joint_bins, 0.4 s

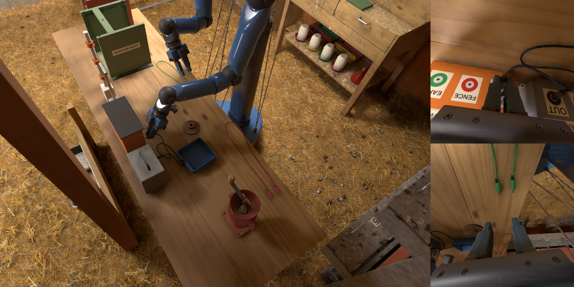R joints -25 -11 129 31 -109 -66, 294 6 135, -12 49 -87, -97 -24 0, 36. L joints 0 8 95 -1 -73 1, 594 217 61, 50 1 -87, -2 100 0, 12. Torso joints 690. Base. Camera 762 961 1102, -32 -45 -84, -85 53 4

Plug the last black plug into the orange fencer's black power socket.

128 128 128 128 128 128 97 128 130 125 128 129 128 1 128 128 128 128
